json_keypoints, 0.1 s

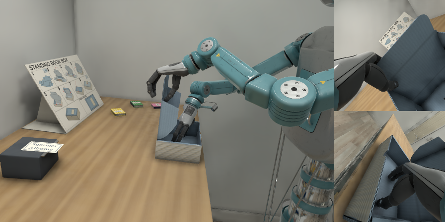R 555 -52 18, 23 -6 -97, 34 94 2, 72, tips 15 3 124, 21 90 125, 4 91 125. L 644 57 219, 26 -1 -97, -95 19 -25, 31, tips 15 -23 125, 21 -70 125, 4 -70 125. Base. Camera 601 870 439, 2 -95 -32, -100 -5 8
{"right": {"points": [527.6, -44.0, 134.5, 539.3, -95.2, 17.1, 570.8, -8.3, 18.7], "thumb": [15.0, 2.9, 124.5], "index": [21.1, 90.0, 125.4], "middle": [4.4, 90.6, 125.0]}, "left": {"points": [613.3, 58.5, 334.7, 619.9, 62.5, 212.2, 668.7, 52.5, 225.3], "thumb": [15.4, -23.4, 124.6], "index": [20.9, -69.7, 125.0], "middle": [4.4, -70.1, 125.2]}, "base": [0.0, 0.0, 0.000]}

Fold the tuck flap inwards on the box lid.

{"right": {"points": [528.2, -44.1, 123.4, 538.8, -96.7, 6.5, 570.4, -9.7, 6.8], "thumb": [15.5, 3.9, 125.0], "index": [22.1, 93.5, 125.4], "middle": [4.4, 90.0, 125.0]}, "left": {"points": [615.2, 58.6, 333.8, 621.6, 62.5, 211.3, 670.3, 52.6, 224.3], "thumb": [15.3, -23.5, 124.6], "index": [20.9, -69.7, 125.1], "middle": [4.6, -70.2, 125.0]}, "base": [0.0, 0.1, 0.000]}
